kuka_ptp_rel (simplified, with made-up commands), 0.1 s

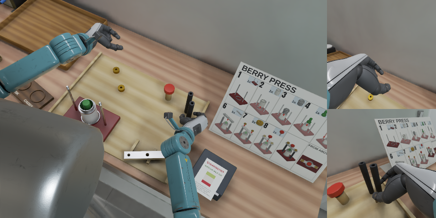R joints 22 3 -40 72 -33 -46 122, 570 -48 57, 55 51 -66, 68 -73 0, 18, tips 15 24 124, 15 70 125, 6 44 74. L joints 31 40 -31 99 16 -52 101, 605 267 225, 54 -54 -65, -71 -70 0, 19, tips 15 -23 124, 15 -71 125, 7 -43 74. Torso joints 447. Camera 50 -179 960, 47 21 -86, 49 -87 5

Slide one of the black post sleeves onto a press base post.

R: GRIP(11.0)
R: SET_thumb({thumb_x -0.1, thumb_y 3.0, thumb_z 0.0})
R: SET_index({index_x 0.0, index_y -2.1, index_z 0.0})
